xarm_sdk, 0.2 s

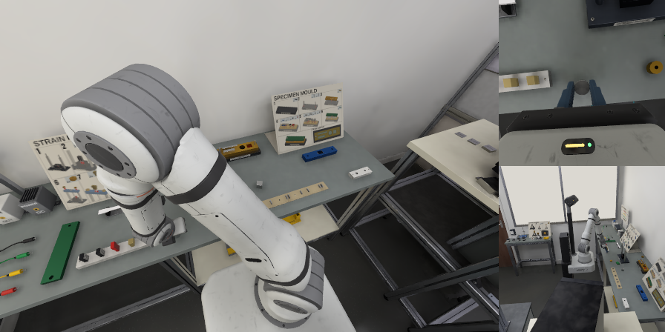R 360 282 60, 39 -1 -92, -1 -100 1, 29. Base. Camera -2 124 734, 63 -22 -75, -33 -94 0
arm.set_servo_cartesian([360.4, 282.3, 59.7, 179.3, -22.7, -0.5])
arm.set_gripper_position(224)
base.move(0.0, 0.0, 0.0)

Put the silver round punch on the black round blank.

arm.set_servo_cartesian([367.2, 274.8, 102.5, 179.3, -22.7, -2.5])
arm.set_gripper_position(4)
base.move(0.1, 0.0, 0.0)
